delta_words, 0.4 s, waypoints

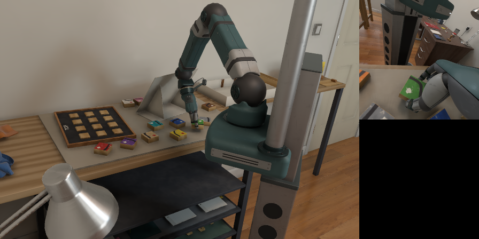R 133 658 1444, 32 94 9, -4 11 -99, 34, tips 15 12 124, 15 77 125, 6 44 69. Base. Camera 708, 3 41 91, 100 -8 0

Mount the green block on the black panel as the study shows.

R left 81 up 28 near 12 tipaway 16 cw 12 tipright 6 close 15t501512499i501488498m500500496 B500500500
